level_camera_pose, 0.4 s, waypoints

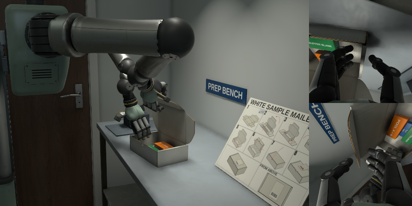R 24 264 1300, 34 51 79, -52 80 -30, 36, tips 0 -28 145, 23 25 147, 0 25 147, -23 25 146. L -62 449 1399, 26 96 3, -51 11 86, 38, tips 0 30 145, 23 -26 147, 0 -26 146, -23 -25 146. Base. Camera 1391, 0 21 98, 100 0 0
R506566575534551579448580470036t500500500i500500500m500500500r500500500 L484612600526596503449511586038t500500500i500500500m500500500r500500500 B500500500

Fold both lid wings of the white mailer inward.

R510558564518569570431559459037r500501500 L484601601527596503453511587036t500498500
